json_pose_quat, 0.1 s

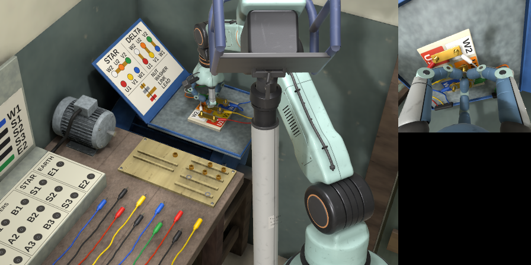R 590 60 38, 0 0 -100, 99 -14 0, 10, tips 0 -13 132, 11 7 133, -11 6 132. Base. Camera -847 685 1344, 68 -28 -67, -37 -93 2
{"arm": {"position": [0.590, 0.060, 0.038], "rotation": [0.000, 0.755, 0.655, 0.003], "gripper": 0.010, "thumb": [0.000, -0.013, 0.132], "index": [0.011, 0.007, 0.133], "middle": [-0.011, 0.006, 0.132]}, "base": [0.000, 0.000, 0.000]}

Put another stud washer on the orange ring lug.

{"arm": {"position": [0.589, 0.060, 0.035], "gripper": 0.000, "thumb": [0.000, -0.010, 0.130], "index": [0.007, 0.004, 0.129], "middle": [-0.007, 0.004, 0.129]}}
